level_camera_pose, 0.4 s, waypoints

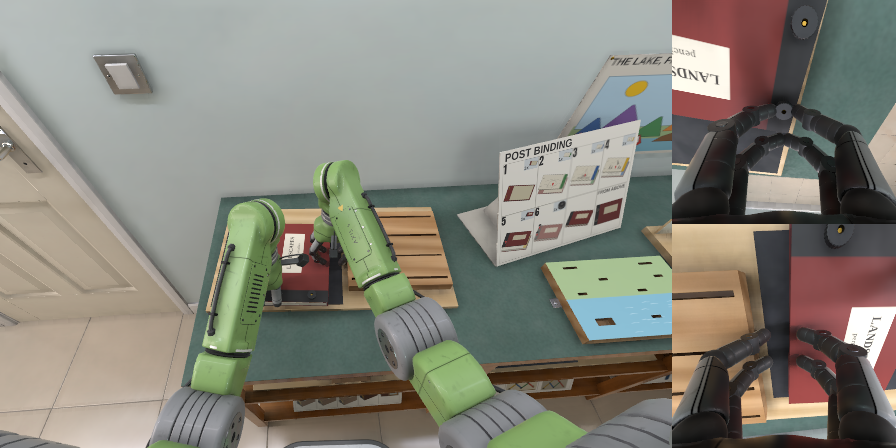R -9 681 454, -4 100 0, -100 -4 0, 28, tips 18 -22 147, 18 22 146, -18 22 146, -18 -22 146. L -153 677 345, -7 100 -2, 17 -1 -99, 15, tips 18 15 146, 18 -16 146, -18 -5 142, -18 6 142. Base. Camera 731, 0 77 63, 100 0 0
R498670364496600500400496500028t500500500i500500500m500500500r500500500 L462669336493600498517499401015t500500500i500500500m500500500r500500500 B500500500

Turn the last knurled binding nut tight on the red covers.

R498671363496600500400496500029t500501500i500500501m500503501r500501500 L463669340494600504434499425000t500485494i500522491m500510496r500490496
